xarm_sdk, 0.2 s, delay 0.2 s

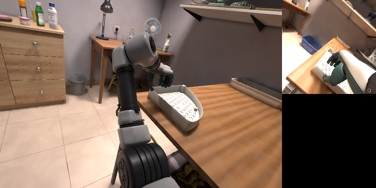R 748 -368 846, 11 -29 -95, 31 -90 31, 40, tips 15 20 124, 21 74 125, 4 74 125, -12 75 122, -27 77 109. Base. Head -28 2. Camera 335 -45 1062, 75 -47 -47, -41 -88 23
arm.set_servo_cartesian([747.6, -367.9, 846.4, 161.9, -0.3, 19.1])
arm.set_gripper_position(350)
arm.move_thumb(15.2, 19.6, 124.1)
arm.move_index(21.1, 74.3, 125.4)
arm.move_middle(3.9, 74.0, 125.2)
arm.move_ring(-12.5, 75.1, 121.6)
arm.move_little(-27.4, 77.0, 109.4)
base.move(0.0, 0.0, 0.0)
head.move(-28.0, 1.6)

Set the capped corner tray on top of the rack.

arm.set_servo_cartesian([747.8, -369.4, 802.1, 161.9, -0.4, 19.0])
arm.set_gripper_position(353)
arm.move_thumb(15.3, 19.0, 124.1)
arm.move_index(21.0, 74.6, 125.3)
arm.move_middle(3.9, 74.8, 125.2)
arm.move_ring(-12.5, 74.9, 121.6)
arm.move_little(-27.3, 77.5, 109.4)
